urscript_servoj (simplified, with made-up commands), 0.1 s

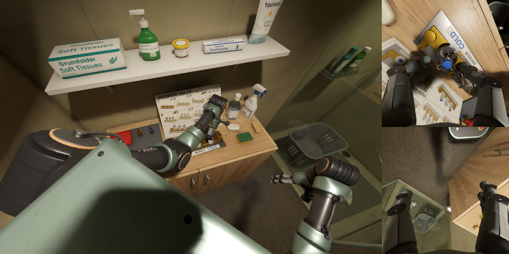R joints 10 4 103 4 -114 -89, 461 -258 1013, 0 0 -100, 0 100 0, 126, tips 0 -75 146, 12 74 147, -12 74 147. L joints 31 -7 64 -6 -96 9, 579 178 966, 0 0 -100, -99 -10 0, 56, tips 0 37 145, 12 -36 146, -12 -35 146. Torso joints 909. Base. Head 32 54. Camera 116 38 1661, 50 31 -81, 53 -85 0
right: servoj([0.1831, 0.0720, 1.8006, 0.0774, -1.9825, -1.5530])
right: rq_move(0)
right: set_thumb([0.000, -0.075, 0.146])
right: set_index([0.012, 0.074, 0.147])
right: set_middle([-0.012, 0.074, 0.147])
left: servoj([0.5452, -0.1203, 1.1187, -0.1005, -1.6684, 0.1541])
left: rq_move(142)
left: set_thumb([0.000, 0.037, 0.145])
left: set_index([0.012, -0.036, 0.146])
left: set_middle([-0.012, -0.035, 0.146])
set_torso([0.909])
set_base([0.000, 0.000, 0.0000])
set_head([0.5574, 0.9434])

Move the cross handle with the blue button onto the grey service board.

left: servoj([0.5451, -0.1180, 1.0682, -0.0975, -1.6161, 0.1590])
left: rq_move(141)
left: set_middle([-0.012, -0.036, 0.146])
set_base([0.000, 0.000, -0.0005])
